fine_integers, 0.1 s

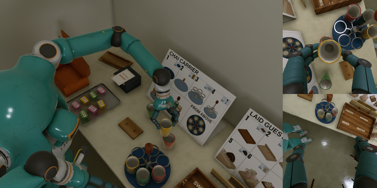R 306 -206 1109, 33 26 -91, 90 -38 22, 126, tips 0 -75 146, 12 74 147, -12 74 147. L 522 164 909, 16 -32 -93, -89 -45 0, 48, tips 0 33 145, 12 -32 147, -12 -32 146. Base. Camera 476 -507 1894, -6 64 -76, 99 11 1
30559,-20625,110871,-25086,-17304,-6704,12610,0,-7488,14559,1151,7364,14674,-1151,7364,14674,52165,16406,90900,24812,-15209,4588,4793,0,3278,14529,1151,-3211,14663,-1152,-3239,14638,0,0,0

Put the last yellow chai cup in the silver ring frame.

30561,-20630,110867,-25080,-17302,-6708,12610,0,-7487,14559,1151,7360,14675,-1151,7360,14675,52547,11357,90554,22612,-17859,4171,3317,0,2111,14293,1151,-2339,14480,-1152,-2261,14446,7,-19,0
